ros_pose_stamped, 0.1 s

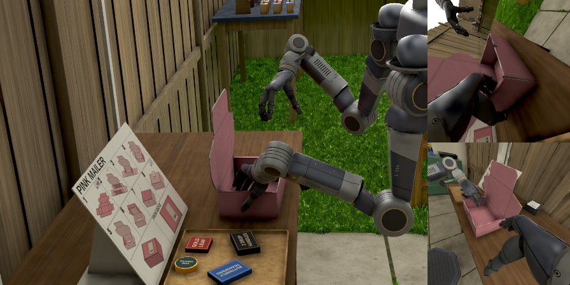R 397 -265 953, -20 38 -90, 78 62 9, 96, tips 15 -12 123, 21 106 124, 4 107 125, -13 107 122, -28 104 102. L 488 96 831, 52 -7 -85, -1 100 -9, 47, tips 15 -16 124, 21 -78 126, 4 -78 126, -13 -79 121, -28 -81 110. Base. Camera 303 1637 1595, 16 -92 -36, -99 -14 -7
right_pose: {position: {x: 0.3973, y: -0.2650, z: 0.9526}, orientation: {x: -0.417, y: -0.882, z: -0.133, w: 0.177}}
right_gripper: {position: 0.0960}
right_thumb: {thumb_x: 0.0148, thumb_y: -0.0120, thumb_z: 0.1228}
right_index: {index_x: 0.0208, index_y: 0.1055, index_z: 0.1242}
right_middle: {middle_x: 0.0036, middle_y: 0.1067, middle_z: 0.1254}
right_ring: {ring_x: -0.0129, ring_y: 0.1067, ring_z: 0.1216}
right_little: {little_x: -0.0282, little_y: 0.1043, little_z: 0.1023}
left_pose: {position: {x: 0.4881, y: 0.0960, z: 0.8306}, orientation: {x: -0.016, y: 0.962, z: -0.043, w: 0.268}}
left_gripper: {position: 0.0473}
left_thumb: {thumb_x: 0.0146, thumb_y: -0.0158, thumb_z: 0.1242}
left_index: {index_x: 0.0210, index_y: -0.0780, index_z: 0.1256}
left_middle: {middle_x: 0.0044, middle_y: -0.0781, middle_z: 0.1257}
left_ring: {ring_x: -0.0129, ring_y: -0.0789, ring_z: 0.1212}
left_little: {little_x: -0.0278, little_y: -0.0807, little_z: 0.1097}
base: {forward: 0.0000, left: 0.0000, turn_left: 0.000}

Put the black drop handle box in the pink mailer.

right_pose: {position: {x: 0.3971, y: -0.2651, z: 0.9526}, orientation: {x: -0.417, y: -0.882, z: -0.133, w: 0.176}}
right_thumb: {thumb_x: 0.0156, thumb_y: -0.0117, thumb_z: 0.1229}
right_index: {index_x: 0.0207, index_y: 0.1058, index_z: 0.1246}
right_middle: {middle_x: 0.0035, middle_y: 0.1068, middle_z: 0.1253}
right_little: {little_x: -0.0281, little_y: 0.1045, little_z: 0.1021}
left_pose: {position: {x: 0.4714, y: 0.0963, z: 0.8604}, orientation: {x: -0.063, y: 0.972, z: -0.041, w: 0.223}}
left_gripper: {position: 0.0496}
left_thumb: {thumb_x: 0.0147, thumb_y: -0.0143, thumb_z: 0.1241}
left_index: {index_x: 0.0210, index_y: -0.0790, index_z: 0.1255}
left_middle: {middle_x: 0.0044, middle_y: -0.0791, middle_z: 0.1256}
left_ring: {ring_x: -0.0129, ring_y: -0.0800, ring_z: 0.1212}
left_little: {little_x: -0.0279, little_y: -0.0816, little_z: 0.1096}
base: {forward: -0.0001, left: -0.0002, turn_left: 0.000}
